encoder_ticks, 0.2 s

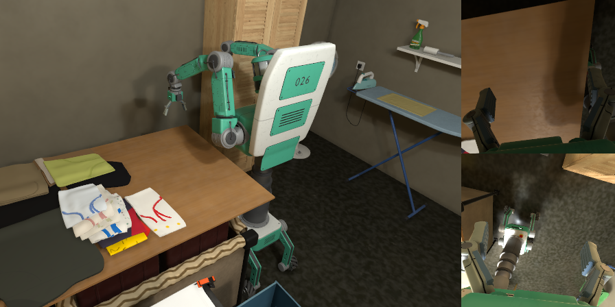R joints 145 -8 16 61 -4 -83 18, 579 -129 1117, 0 0 -100, 0 -100 0, 116. L joints 160 -10 -13 106 15 -57 -15, 461 320 1024, -1 1 -100, 5 -100 -1, 116. Torso joints 219. Base. Camera -1105 1211 1896, 64 -55 -53, -61 -79 9
3694,1961,2235,2741,2007,1103,2255,116,3873,1938,1901,3255,2220,1395,1883,116,219,0,0,2048

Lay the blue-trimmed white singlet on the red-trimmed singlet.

3694,1961,2235,2743,2007,1104,2255,116,3894,1933,1836,3283,2216,1376,1915,116,219,0,0,2048
